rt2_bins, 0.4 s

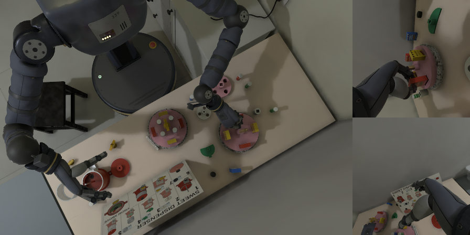R 517 -247 411, 30 79 -54, 87 -45 -18, 96, tips 15 -12 123, 21 106 124, 4 106 125, -13 107 122, -28 104 102. L 584 255 83, 22 70 -68, -96 29 -1, 11, tips 15 -34 124, 23 -60 125, 6 -60 125, -10 -43 56, -22 -42 51. Camera 571 -38 1201, -11 7 -99, 53 85 0

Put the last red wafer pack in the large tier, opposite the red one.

0 128 128 128 128 128 128 0 128 128 128 128 128 128 128 128 128 128 128 128 128 128 128 128 127 119 128 128 128 255 128 128 128 128 128 128 128 128 128 128 128 128 128 128 128
